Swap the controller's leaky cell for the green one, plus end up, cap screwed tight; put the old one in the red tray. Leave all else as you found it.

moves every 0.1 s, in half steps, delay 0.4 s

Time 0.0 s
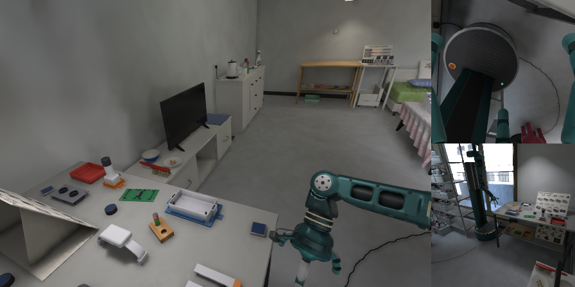C528 R549643332496600501557502582148t500416653i573542653m427542653e600560299

hold
R496492499501502501500t500506500i495497500m505497500
R489478501502502504500t500512500i490494500m510494500
R477456501503506508500t500511500i490494500m510494500
R463434502506508511500t500508500i491495500m509495500
R450420498508510515500t500506500i491495500m509495500
R439412499507510519500t500505500i491495500m509495500
R429412498505510521500t500506500i491495500m509495500
R423416496505510521500t500507500i491495500m509495500
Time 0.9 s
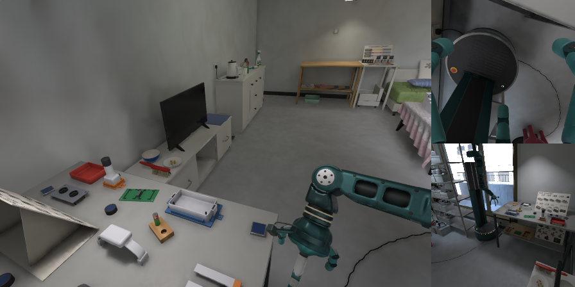C528 R545636333492600503560502580127t500428653i562536653m438536653e602560298

R416424492504510522500t500508500i490494500m510494500
R409432491503508524500t500508500i490494500m510494500
R407444489501508523500t500508500i490494500m510494500
R412456488498506520500t500508500i490494500m510494500
R427468488498504517500t500508500i489494500m511494500
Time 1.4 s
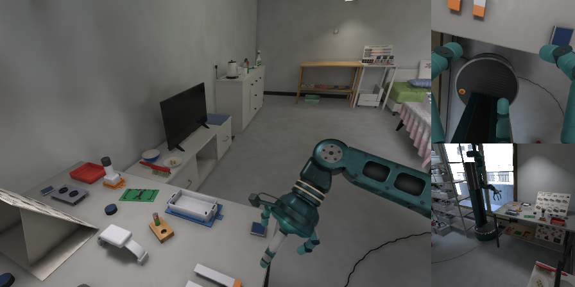C528 R527613332476596510566508575099t500438653i548528653m451528653e603560297

R449480491498504514500t500510500i490494500m510494500
R473490494t500512500i495497500m505497500
R489496498t500512500i497498500m503498500
Rt500502499i497498499m503498499
Rt500508497i487492495m513492495
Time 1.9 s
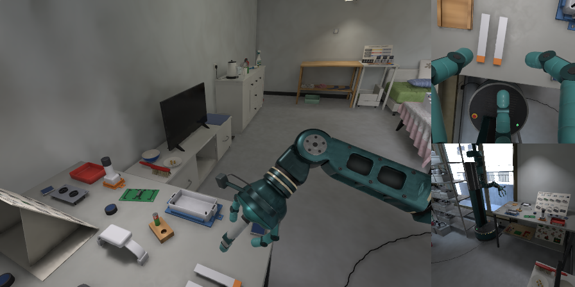C528 R505601329460591512568520571066t500451653i533519653m467519653e597560301

Rt500504500i499500500m501500500
Ri503502501m497502501 B500500498
Rt500500501i503502501m497502501 B501500493
Rt500501500i503502500m497502500 B501500486
Ri502501500m498501500 B502500479
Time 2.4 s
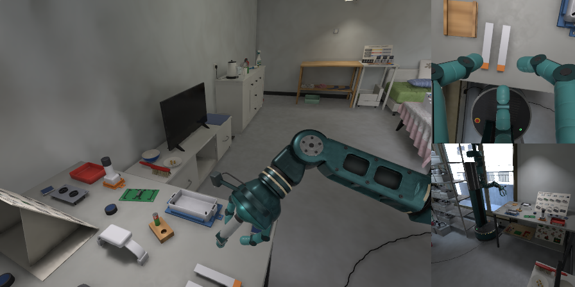C528 R502600329458590512568522570040t500465651i522513650m478513650e595560302

R501500501t500501500 B503500472
B504500466
B504500459
B504500453
R501500501 B505500448
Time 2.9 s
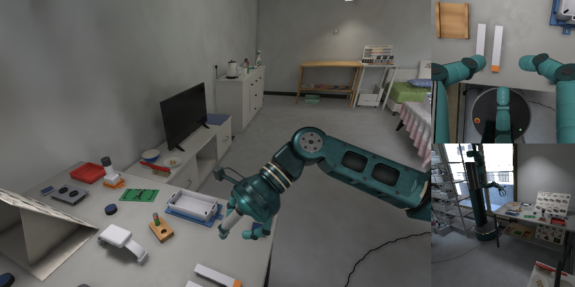C528 R504600334459590514571522567047t500467652i527516652m473516652e595560303

R501500501 B506500443
B506500437
R499500501500502500500 B507500432
B507499428
B508499425
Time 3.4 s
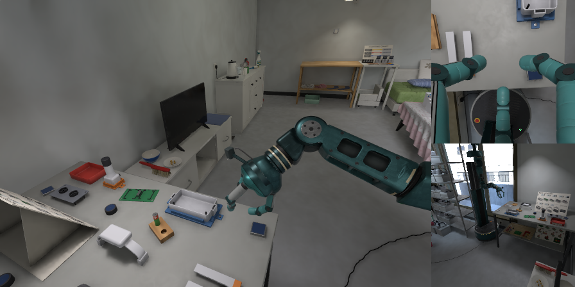C528 R511600354462590521581522554048t500467652i528516652m472516652e596560308

R501500501 B508499422
B508499419
B508499416
B508499414
B509499414
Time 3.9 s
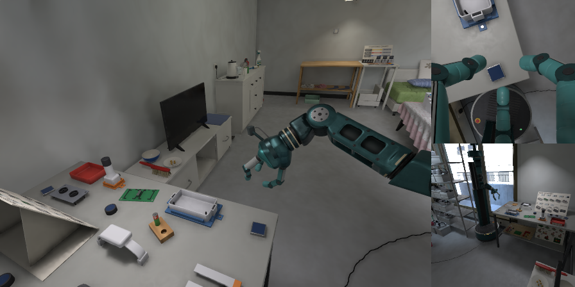C528 R528600382469590530593522531048t500467652i528516652m472516652e598560315

B509499414
B509499414
B508499413
B508499415
B508499417
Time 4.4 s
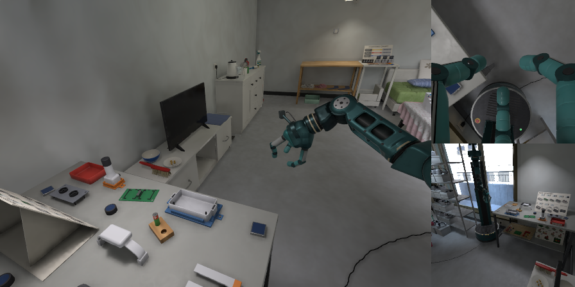C528 R558600408480590538598522501048t500467652i528516652m472516652e604560322

B508499419
B508499422
B507499426
B507499430
B506499433
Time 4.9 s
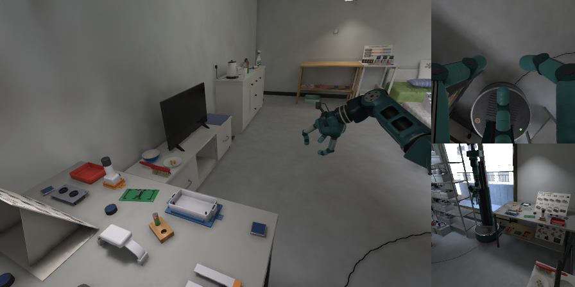C528 R594600424493590543593522470048t500467652i528516652m472516652e611560328

B506499438
R499500499 B505499444
B505499449
B505499455
B504499461
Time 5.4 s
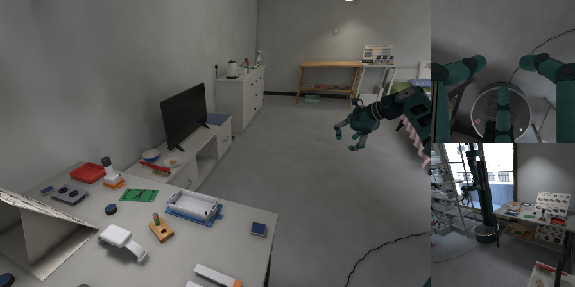C528 R627600427504590543582522447048t500467652i528516652m472516652e619560331

B503499468
B502499474
B502500480
R497500500 B501500487
R497500500500498500500 B500500494
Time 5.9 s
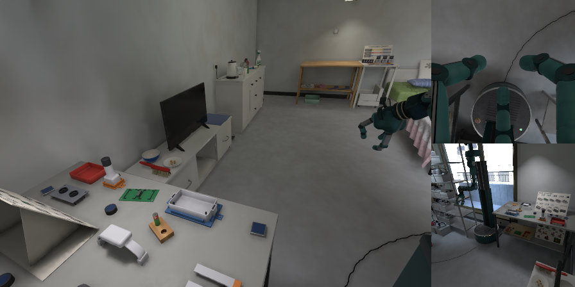C528 R649600425511590542571522434048t500467652i528516652m472516652e624560331

R499500501 B501500500
B505500505
B509500511
B514500518
B518500524
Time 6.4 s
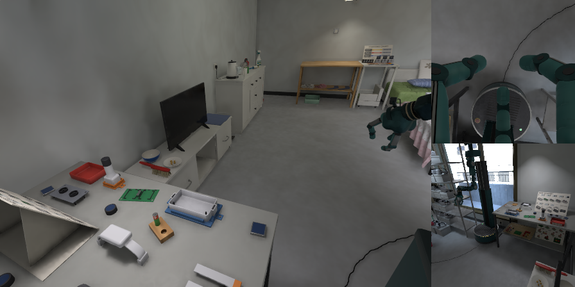C528 R655600424513590541568522430048t500467652i528516652m472516652e626560331

R500502503 B522500530
B526501535
R497500500 B530501540
R499500501 B534501544
B538502549
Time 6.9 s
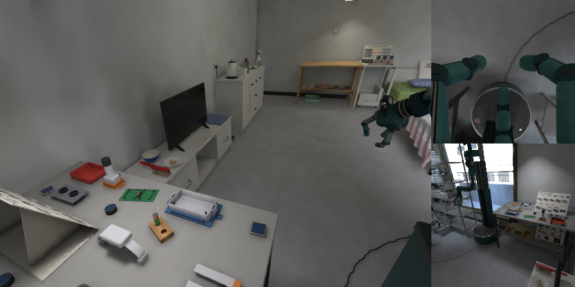C528 R652600431511590542572522434048t500467652i528516652m472516652e628560337

B542502555
B545503557
B549503561
B552503564
B554504567
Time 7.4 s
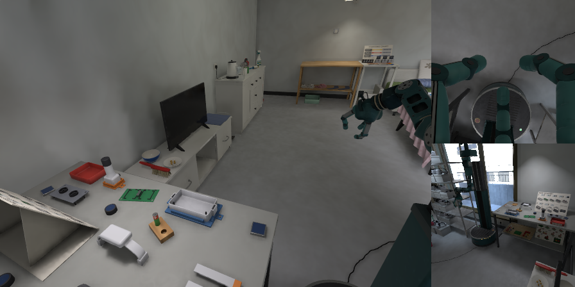C528 R641600451505590543581522445048t500467652i528516652m472516652e631560353

R497500500 B557505572
B560505573
B563505574
B565505576
B567506579
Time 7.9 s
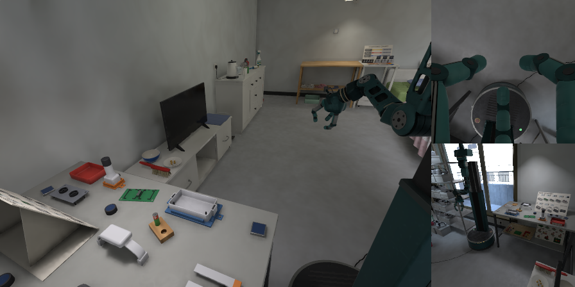C528 R620600479495590543591522465048t500467652i528516652m472516652e632560380

B568506580
B570506582
B571506582
B572506585
B573507585
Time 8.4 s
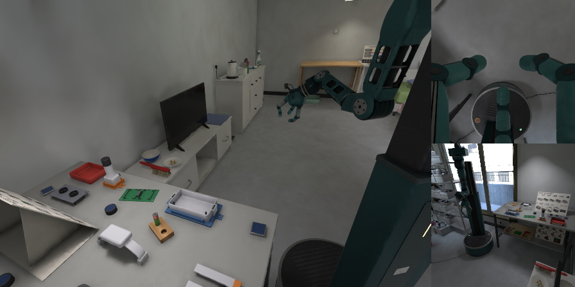C528 R584600505483590540597522493048t500467652i528516652m472516652e625560413

B573507586
B574507586
B573507585
B573507585
B573507585
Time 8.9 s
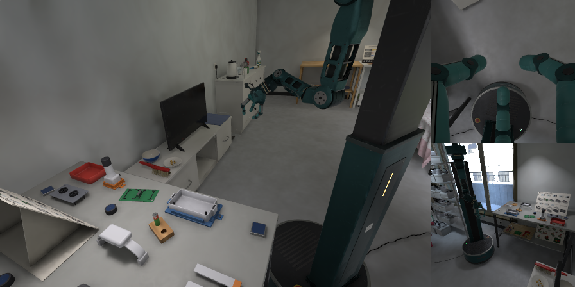C528 R538600522471590532595522524048t500467652i528516652m472516652e606560447

B573507584
B571506583
B570506581
B569506580
R500500497 B567506577
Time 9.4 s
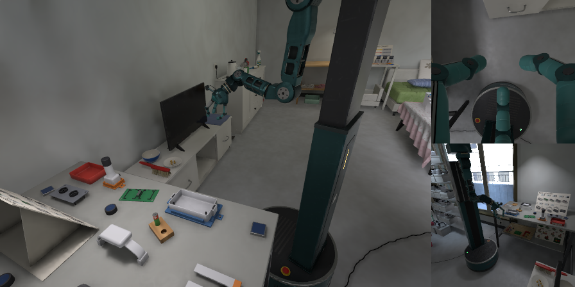C528 R487600523462590521582522553048t500467652i528516652m472516652e576560474

B565505574
B563505571
B561505569
B558504565
B556504561
